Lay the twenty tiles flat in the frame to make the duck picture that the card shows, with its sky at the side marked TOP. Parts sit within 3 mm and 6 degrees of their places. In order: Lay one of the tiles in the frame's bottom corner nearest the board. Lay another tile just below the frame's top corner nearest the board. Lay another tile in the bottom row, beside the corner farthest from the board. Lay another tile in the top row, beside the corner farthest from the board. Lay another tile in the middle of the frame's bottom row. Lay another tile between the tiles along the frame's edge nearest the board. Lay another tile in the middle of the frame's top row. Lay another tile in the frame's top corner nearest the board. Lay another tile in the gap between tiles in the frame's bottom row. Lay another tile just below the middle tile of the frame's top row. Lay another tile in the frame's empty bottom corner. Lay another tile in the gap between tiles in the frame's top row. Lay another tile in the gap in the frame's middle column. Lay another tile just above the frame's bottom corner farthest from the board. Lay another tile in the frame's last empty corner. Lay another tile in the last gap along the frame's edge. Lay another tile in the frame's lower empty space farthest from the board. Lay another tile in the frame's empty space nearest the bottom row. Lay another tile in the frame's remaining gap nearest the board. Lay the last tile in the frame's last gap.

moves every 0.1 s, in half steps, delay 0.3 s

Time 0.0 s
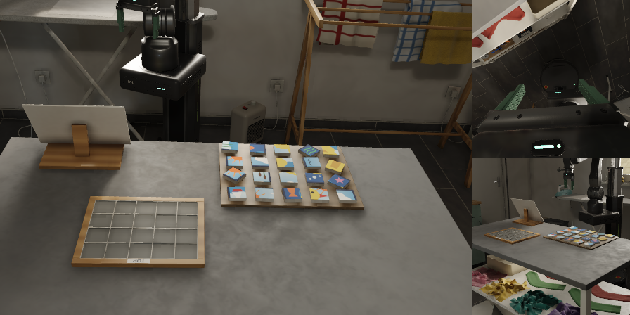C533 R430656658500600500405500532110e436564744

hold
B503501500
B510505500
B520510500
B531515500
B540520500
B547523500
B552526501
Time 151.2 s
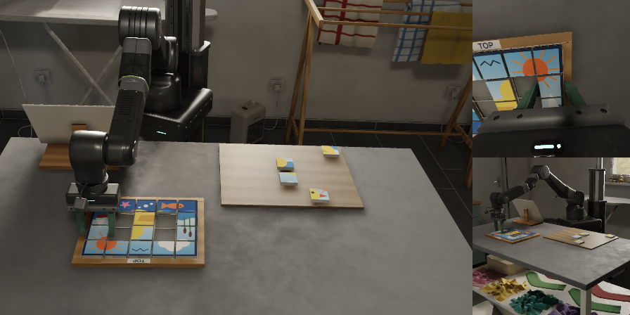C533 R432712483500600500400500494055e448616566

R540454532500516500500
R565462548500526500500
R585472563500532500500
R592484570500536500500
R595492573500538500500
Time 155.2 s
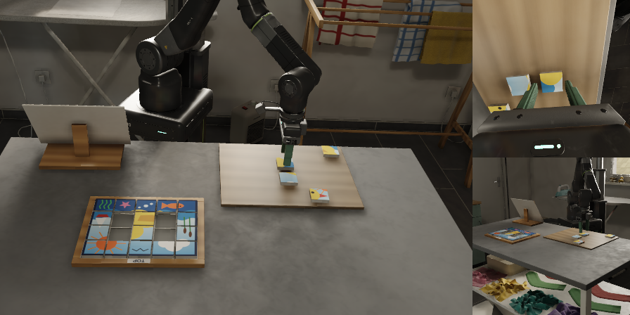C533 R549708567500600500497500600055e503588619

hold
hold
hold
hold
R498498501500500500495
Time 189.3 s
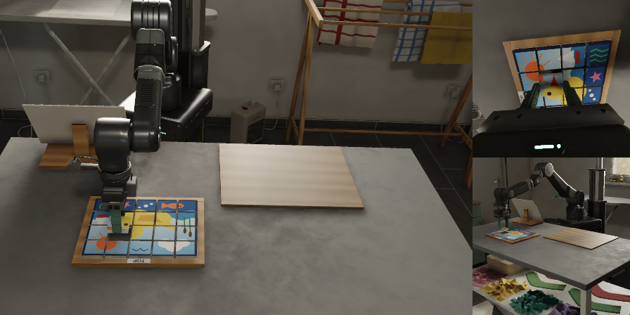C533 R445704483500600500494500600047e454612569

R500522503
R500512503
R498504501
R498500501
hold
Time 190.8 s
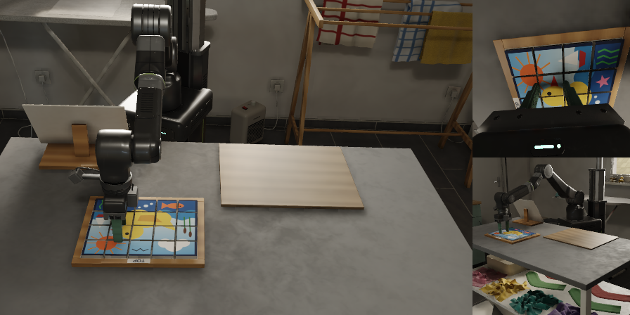C533 R445711483500600500494500600052e455615568

R498490501
R500474503
R492458503
R481446508
R463438514
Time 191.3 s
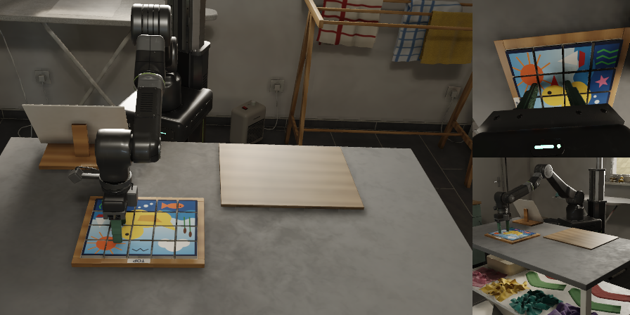C533 R445710483500600500494500600055e455615568

R446430522
R430428527
R421430529
R415440531
R412450533
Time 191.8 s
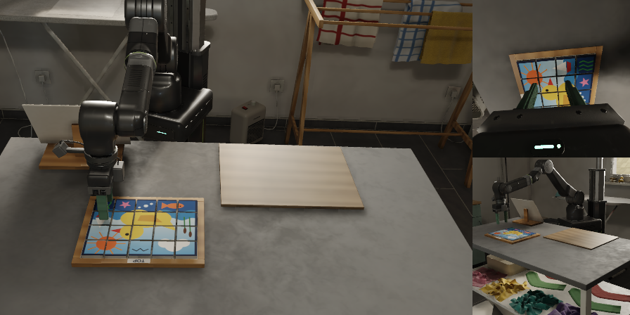C533 R436694486500600500494500600055e450607573

R417460530
R427472527
R443484521
R461492515
R479496509
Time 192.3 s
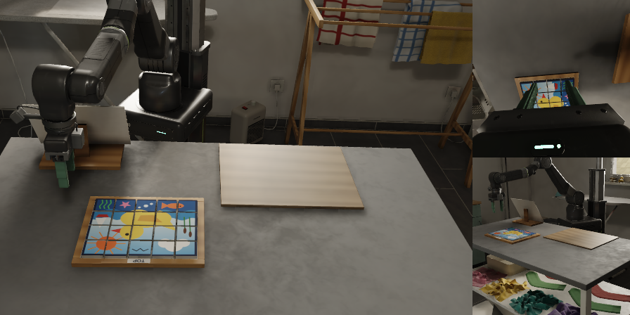C533 R414680494500600500494500600055e440599580

R494498505
hold
hold
hold
hold
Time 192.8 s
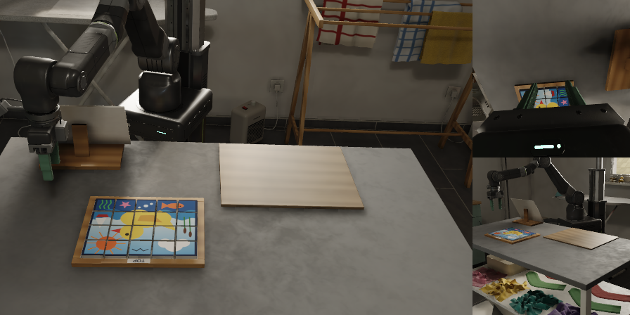C533 R406679496500600500494500600055e435597582

hold
hold
hold
hold
hold
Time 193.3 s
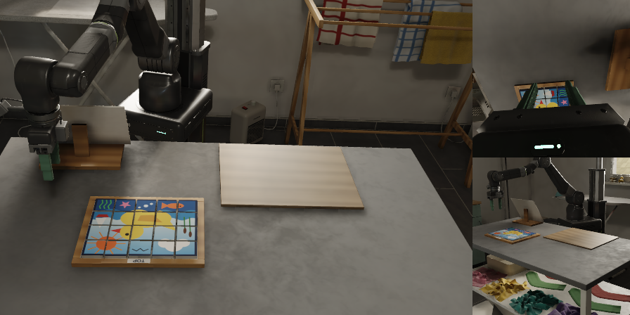C533 R406679496500600500494500600055e435597582

hold
hold
hold
hold
hold
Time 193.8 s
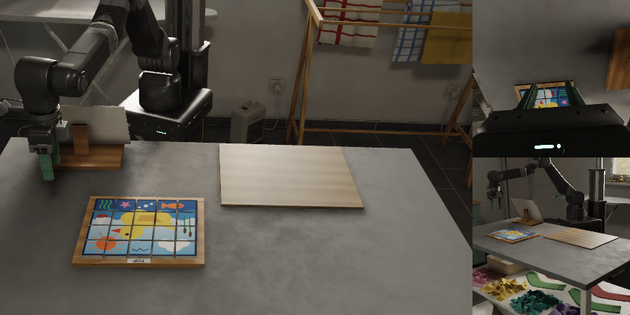C533 R406679496500600500494500600055e435597582

done
